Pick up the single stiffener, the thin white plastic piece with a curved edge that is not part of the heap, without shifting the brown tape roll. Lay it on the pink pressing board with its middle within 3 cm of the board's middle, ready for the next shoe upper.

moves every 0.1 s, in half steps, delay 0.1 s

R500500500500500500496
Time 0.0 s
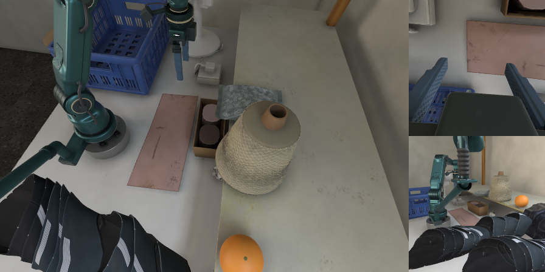C559 R486608377500600500486500401080

R508502475502508496500
R520508435506522488495
R526512402508532481500
R526516383510538477496
R523518379508540475500
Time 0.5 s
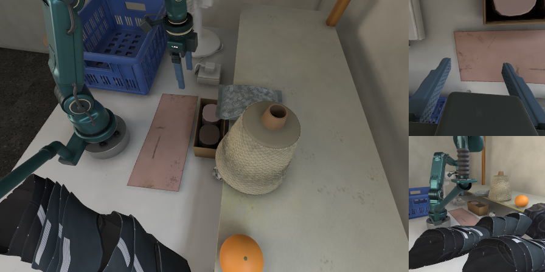C559 R489609366507600503474505404067

R520518378507540474496
R517518381507540474500
R516520384506538472496
R514520388506538472500
R513522392504538471496
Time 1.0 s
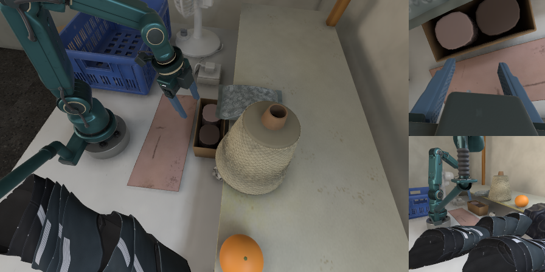C559 R494613340528596505450519416059

R512522397503538472500
R512524400503540472496
R516528405502540470500
R519532410502540470496
R522534416500538472500
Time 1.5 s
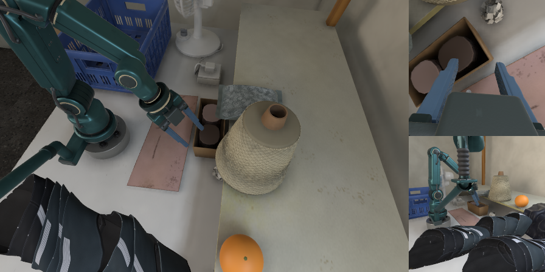C559 R497619319548588498434535434047

R524534416502538470496
R526534417503536469500
R528534418505536468496
R530530419508532465500
R532528425511530466496
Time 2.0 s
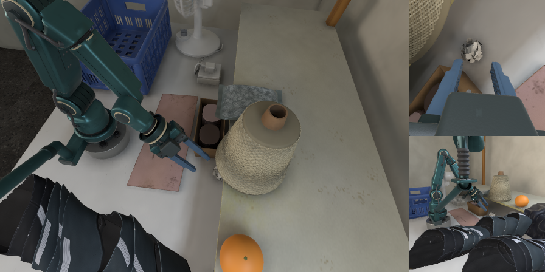C559 R503626302564575485428552454039

R530524432514526463500
R526522440517524461497
R521518450518520459500
R519512456520516458500
R518508462521514460500
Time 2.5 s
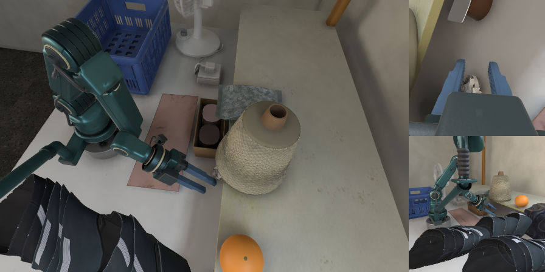C559 R509631289580557480440575474032

R522502464521514460500
R531500465521514460500
R540498467521514460500
R550500470524512460500
R557500475525508461500
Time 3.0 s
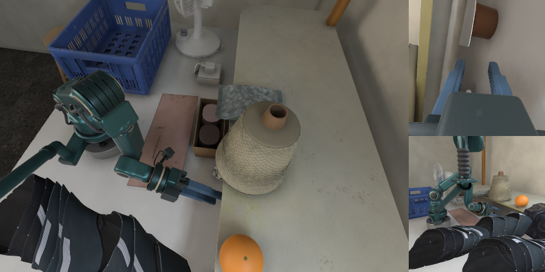C559 R515631281592534479464593493032

R547500482519506469500
R528500490512504483500
R512500496505502493500
hold
hold
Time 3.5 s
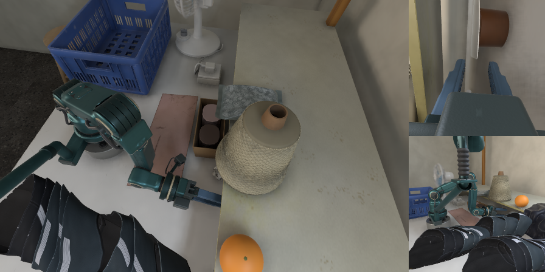C559 R523631278595521479480598505032

R503502500499500498496
R522506495496500488500
R544510490495500478496
R550508488495500478500
R545504489496500483496
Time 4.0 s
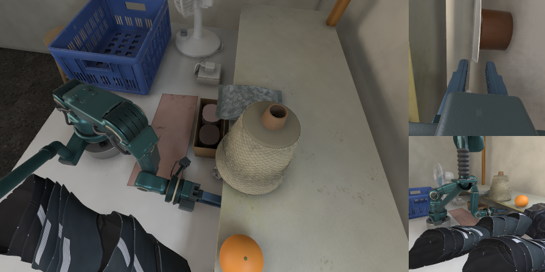C559 R527633277597513479487599503024

R533498494
R522496495499500496500
R512496498
hold
hold
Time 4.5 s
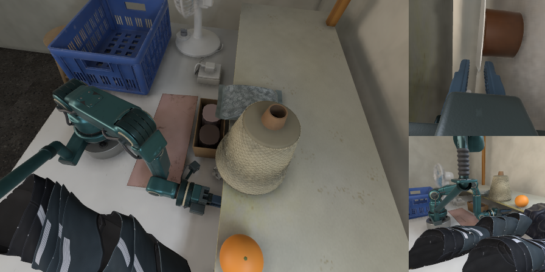C559 R533632276597507479493600501020

R500500500500500500480
hold
hold
hold
hold
R500494500
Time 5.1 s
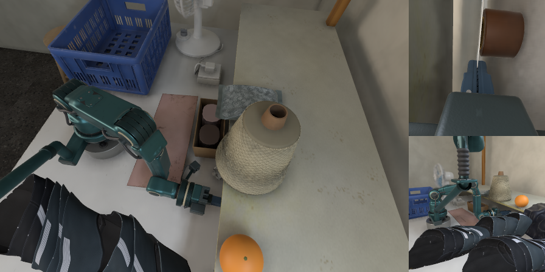C559 R533632276597507479493600501000

R500486500
R493482501
R487484503
R487488503
hold
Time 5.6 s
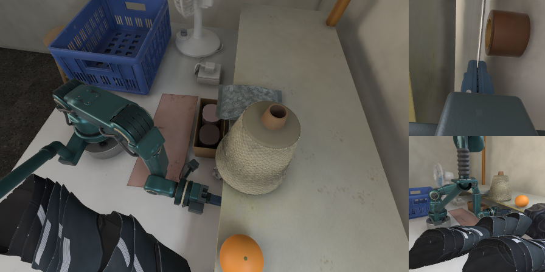C559 R532630276597507479493600501000

hold
hold
hold
R472494500498504504500
R443486503496508511500
R421484510495514519500
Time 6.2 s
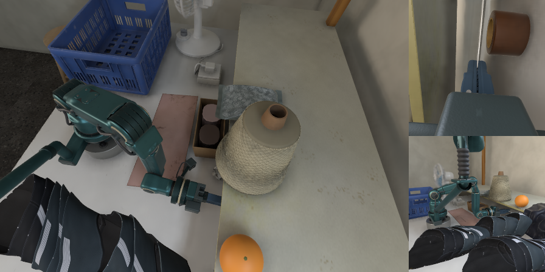C559 R529629276597508478492600501000

R417488518497518528500
R429498527498520535500
R446506531500522538500
R458508537500524541500
R463508543500524541500
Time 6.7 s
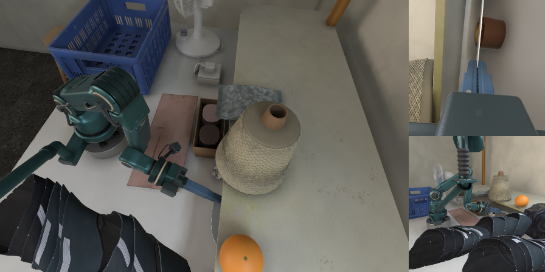C559 R514627281589529464469595502000

R459506551500524541500
R453504559502524540500
R442502568505522537500
R434502574506520536500
R428504576509516534500
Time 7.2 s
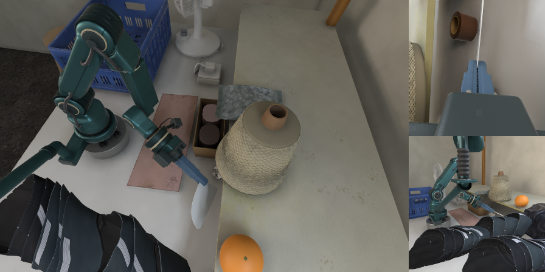C559 R503628292569553450444582509000

R426506580510512531500
R426506586513508528500
R428506592514504527500
R434504605520500525500
R441506618525494524500
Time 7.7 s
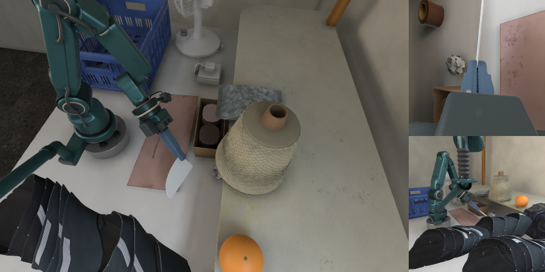C559 R487629310552569450429567520000

R455510629530490522500
R470516635534486519500
R482516628534484516500
R491516613529486513500
R497520582520490509500
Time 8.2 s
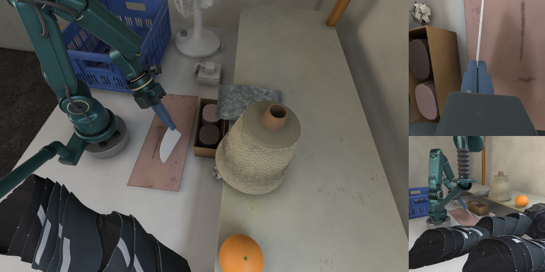C559 R479631337544585470418551526000

R499526552
R499524527
R499516514
R499508506
hold
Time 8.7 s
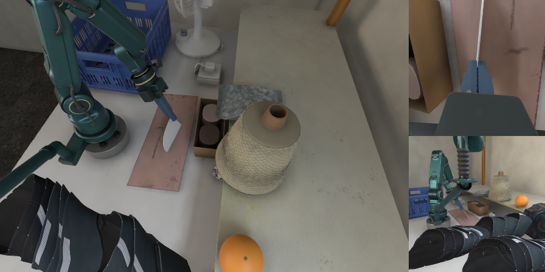C559 R478635347542588477416547527000

R500504500
hold
hold
hold
R500504500501498502512
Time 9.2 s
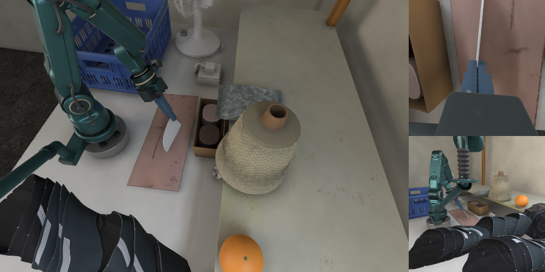C559 R478635347542588477416547527000

R500506500501498502526
R497512500
R493518501500500500512
R491520502
R490518503500500500508
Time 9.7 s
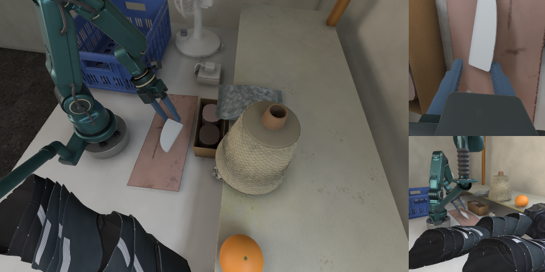C559 R478637347542588478416547527038

R488512504
R485508504500500500506
R484502505
R483498504500500500504
R485484504
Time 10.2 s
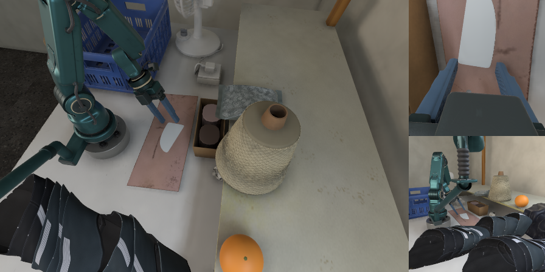C559 R475639348542588478416547526056

R490470503500500500514
R494446502
R497428500500500500510
R502426499
R504436499
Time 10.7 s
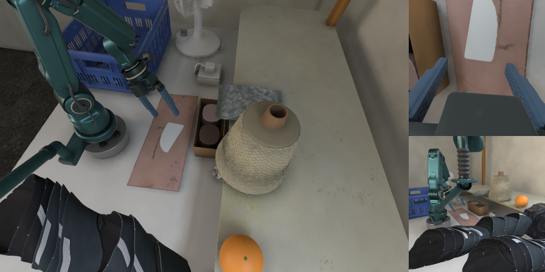C559 R473630349542588478416547527080

R504458499
hold
hold
hold
hold
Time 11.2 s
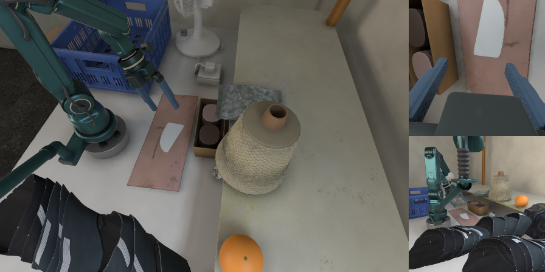C559 R473623348542588478416547527080

hold
hold
hold
hold
hold
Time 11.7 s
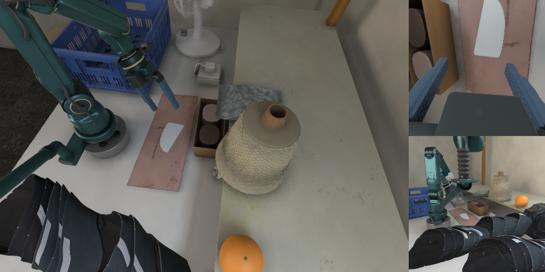C559 R474623348542588478416547526080

hold
hold
hold
hold
hold
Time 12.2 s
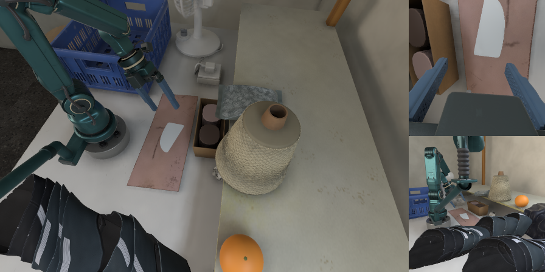C559 R474623348542588478416547526080

done
